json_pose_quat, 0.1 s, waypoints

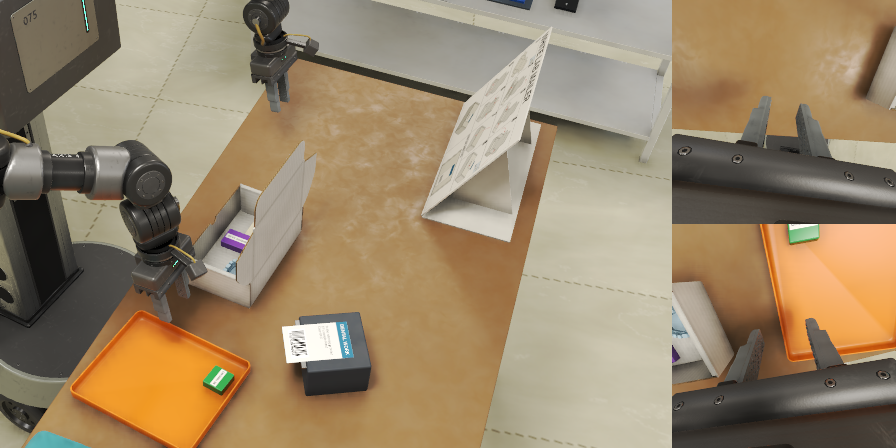R 562 -295 926, 13 1 -99, 2 -100 -1, 48. L 478 239 972, 18 0 -98, 0 -100 0, 30. Base. Camera 1129 -1028 2067, -25 65 -71, 90 43 7
{"right": {"position": [0.562, -0.295, 0.926], "rotation": [0.005, -0.998, -0.010, -0.063], "gripper": 0.048}, "left": {"position": [0.478, 0.239, 0.972], "rotation": [0.002, 0.996, -0.002, 0.088], "gripper": 0.030}, "base": [0.000, 0.000, 0.000]}

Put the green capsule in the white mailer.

{"right": {"position": [0.667, -0.339, 0.896], "rotation": [-0.004, -0.998, 0.030, -0.064]}, "left": {"position": [0.479, 0.241, 0.971], "rotation": [0.002, 0.996, -0.002, 0.087]}}
